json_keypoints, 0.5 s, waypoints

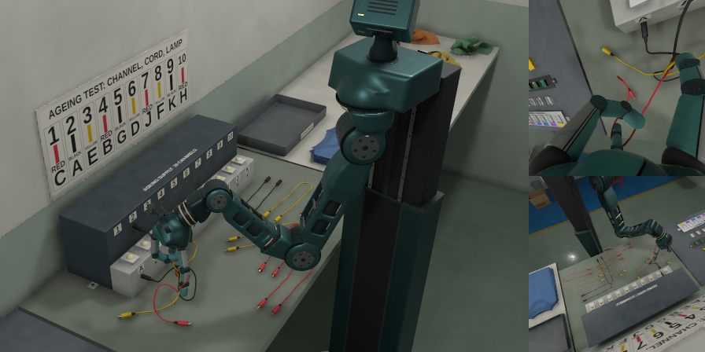R 430 -314 926, 30 -18 -94, -79 50 -35, 128, tips 0 29 105, 81 47 148, -81 47 148. Base. Camera 1235 698 2009, -64 -55 -53, -66 75 3
{"arm": {"points": [394.7, -291.8, 1038.8, 488.7, -350.9, 952.0, 371.9, -276.6, 900.6], "thumb": [0.0, 29.3, 105.3], "index": [81.1, 46.8, 148.3], "middle": [-80.8, 46.7, 148.4]}, "base": [0.0, 0.0, 0.000]}

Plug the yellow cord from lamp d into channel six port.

{"arm": {"points": [394.4, -291.1, 1038.2, 486.3, -354.1, 952.0, 372.7, -275.6, 899.8], "thumb": [0.0, 28.1, 103.0], "index": [80.9, 46.4, 148.5], "middle": [-80.7, 46.3, 148.5]}, "base": [0.2, 0.0, 0.001]}
